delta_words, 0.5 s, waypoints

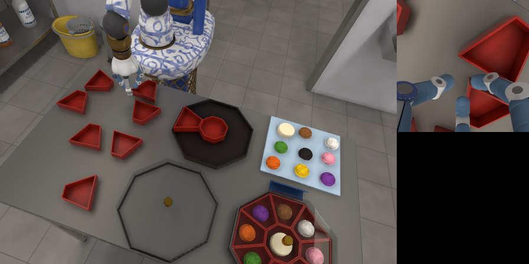R -207 684 651, 1 100 -2, 94 -1 -35, 25, tips 0 -21 146, 17 10 147, -18 10 147. Base. Camera 757, 6 83 56, 100 -7 0

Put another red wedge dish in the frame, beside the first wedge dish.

R left 175 down 14 away 89 tipaway 1 tipleft 1 open 1t500501500i500500500m500500500 B500500500
